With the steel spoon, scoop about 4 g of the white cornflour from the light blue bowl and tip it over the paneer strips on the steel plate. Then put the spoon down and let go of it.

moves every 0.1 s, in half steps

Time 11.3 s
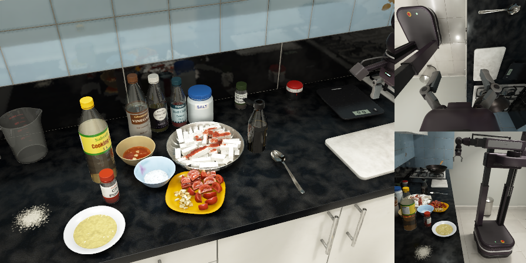C536 R599614428500600500472500596070e605566403

R500500500500500500464
R494500503500506500500
R487500507500518500500
R475500514500532502500
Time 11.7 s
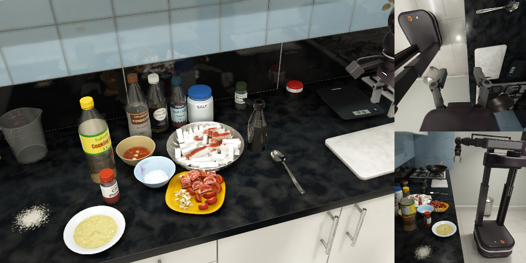C536 R597614429500600500482500598044e604566404

R464500519500546502500
R455500524500556502500
R451500527500562502500
R451500531500566502500
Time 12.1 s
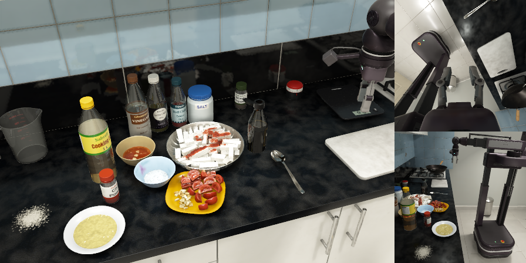C536 R588614433499600500519500598034e596566409

R451500531502566502500
R453500531502564502500
R453500529502564502500
R455500532502566502500
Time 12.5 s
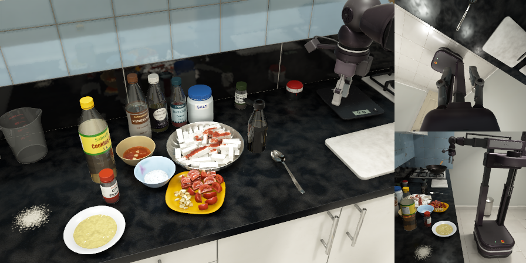C536 R578614440498600502563500577034e587566415

R457500532502566502500
R459500530502562502500
R463500526502554502500
R472500521502544502500
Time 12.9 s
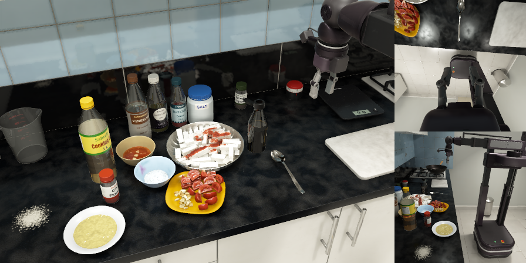C536 R568614448498600505593500537034e579566421

R480500514500532500500
R489500509500518500500
hold
hold
hold
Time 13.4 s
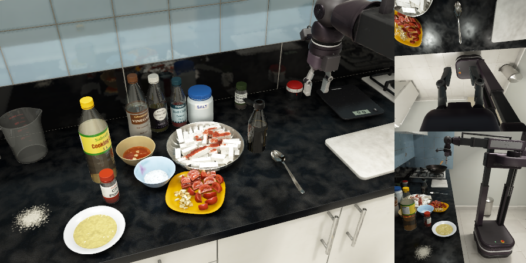C536 R566614449499600505597500526034e576566423

R498502500
R498508500e500508500
R500516500e500518500
R500526500e500526500
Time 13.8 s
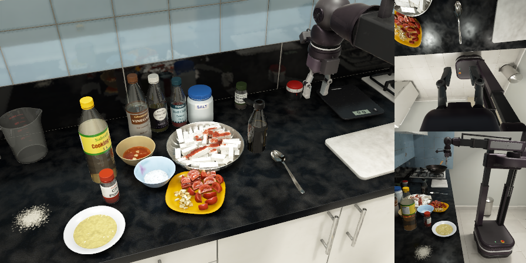C536 R566617449499600505597500526034e576567423

R500534500e500534500
R500542500e500540500
R500548500e500542500
R500554500e500544500
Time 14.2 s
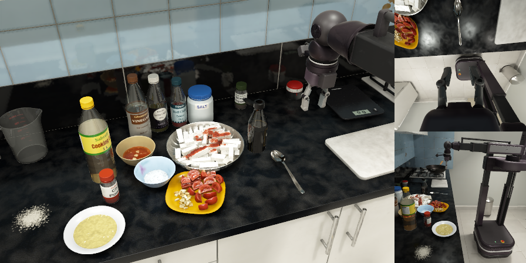C536 R566626449499600505597500526034e576576423

R500556500e500544500
R498556500e500542500
R498556500e500542500
R500558498e500542500
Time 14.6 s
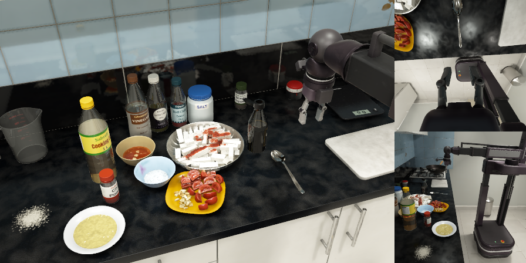C536 R566636449499600505597500526034e576586423

R500556498e500542498
R500556500e500542500
R500556500e500542500
R500556500e500542500
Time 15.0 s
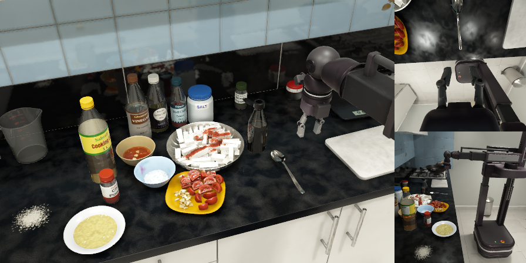C536 R566646449499600505597500526034e576596423

R500556500e500542500
R498556500e500542500
R498556500e500542500
R500556500e500542500
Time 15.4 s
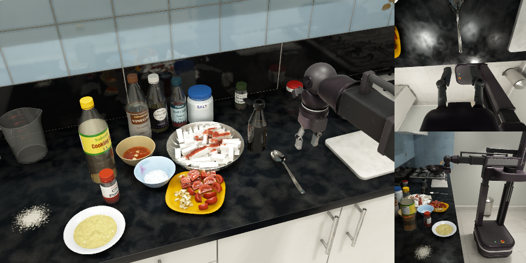C536 R566656449499600505597500526034e576606423

R500556500e500542500
R500558500e500542500
R500556500e500542500
R500556500e500542500
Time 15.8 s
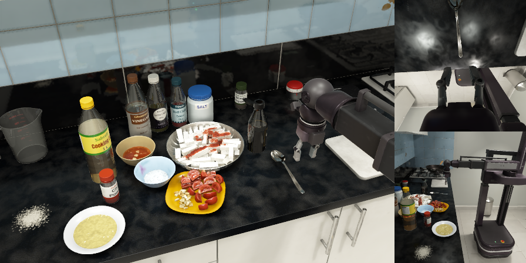C536 R566665449499600505597500526034e576616423

R500556500e500542500
R500556500e500542500
R500556500e500542500
R498556500e500542500
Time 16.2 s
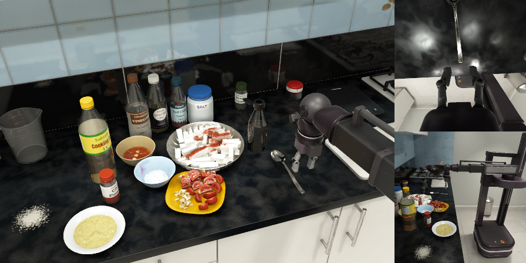C536 R566675449499600505597500526034e576626423

R498554500e500542500
R500550500e500542500
R500542500e502542498
R500532500e500532498
